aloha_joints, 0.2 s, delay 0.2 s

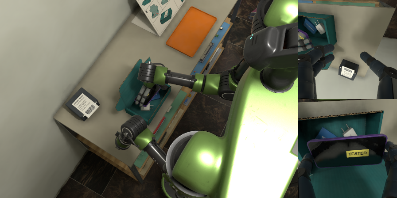R joints -20 0 92 -22 -98 -71, 454 -89 910, 5 30 -95, -1 95 30, 126, tips 0 -79 143, 12 80 143, -12 79 144. L joints -15 -16 119 -26 -93 -74, 410 149 982, 27 -30 -91, 7 95 -30, 53, tips 0 35 145, 12 -35 146, -12 -34 147. Torso joints 798. Base. Camera 83 360 2325, 23 -28 -93, -84 -54 -5
[-0.268, -0.285, 2.075, -0.449, -1.628, -1.292, 0.42, 0.000, 0.035, 0.145, 0.012, -0.035, 0.146, -0.012, -0.034, 0.147, -0.352, 0.006, 1.613, -0.391, -1.703, -1.239, 1.00, 0.000, -0.079, 0.143, 0.012, 0.080, 0.143, -0.012, 0.079, 0.144, 0.798, 0.000, 0.000, 0.000]

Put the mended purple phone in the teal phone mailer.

[-0.267, -0.286, 2.075, -0.448, -1.627, -1.292, 0.42, 0.000, 0.036, 0.145, 0.012, -0.035, 0.146, -0.012, -0.035, 0.146, -0.462, 0.081, 1.354, -0.545, -1.656, -1.082, 1.00, 0.000, -0.061, 0.150, 0.012, 0.065, 0.149, -0.012, 0.062, 0.150, 0.798, 0.000, 0.000, 0.000]
